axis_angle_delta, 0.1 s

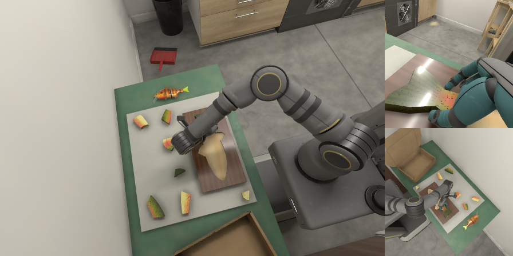R 367 -260 45, -1 -50 -87, -100 2 0, 24, tips 13 15 104, 13 64 105, 5 38 53. Base. Camera 455 74 838, -3 -39 -92, -97 24 -7

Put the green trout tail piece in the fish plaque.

position: 1.4 1.6 1.8; rotation: -0.08 0.01 1.00 10.1; gripper: 2.9; thumb: 0.0 -0.4 0.0; index: 0.0 0.4 0.0; middle: 0.0 -0.2 0.6
base: 0.0 0.0 0.0
